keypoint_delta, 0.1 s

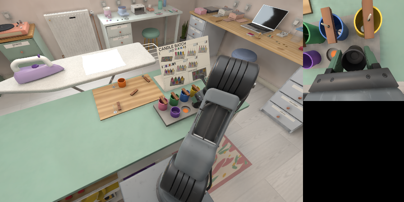R 283 609 571, -22 89 40, 88 1 47, 55. Base. Head -26 48. Camera 687, 0 74 67, 100 0 0

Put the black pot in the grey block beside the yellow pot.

R499515499508500504492500496
